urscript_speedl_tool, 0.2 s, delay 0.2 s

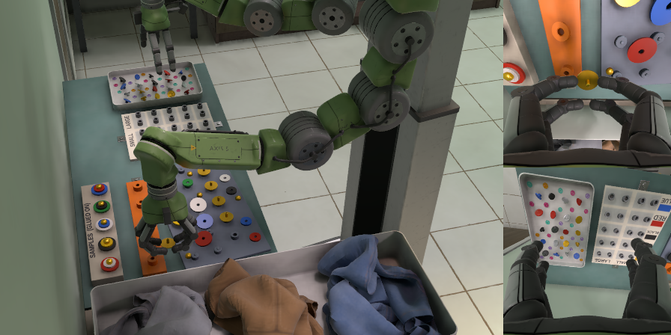R -248 1010 1658, 0 100 0, 38 0 -92, 126, tips 18 -74 147, 18 74 147, -18 74 147, -18 -74 147. L -172 1121 1051, 2 99 -12, 97 0 24, 25, tips 18 21 131, 18 -20 131, -18 -12 128, -18 12 128. Base. Camera 1174, 0 65 76, 100 0 0

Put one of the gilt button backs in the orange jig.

speedl(in_tool([0.000, 0.000, 0.000, 0.00, 0.00, 0.00]), a=5) # right
rq_move(0) # right
set_thumb([0.000, 0.000, 0.000]) # right
set_index([0.000, 0.000, 0.000]) # right
set_middle([0.000, 0.000, 0.000]) # right
set_ring([0.000, 0.000, 0.000]) # right
speedl(in_tool([-0.011, -0.084, 0.031, -0.08, 0.11, 0.01]), a=5) # left
rq_move(235) # left
set_thumb([0.000, 0.000, 0.000]) # left
set_index([0.000, 0.000, 0.000]) # left
set_middle([0.000, 0.000, 0.000]) # left
set_ring([0.000, 0.000, 0.000]) # left
set_base([0.000, 0.000, 0.00])
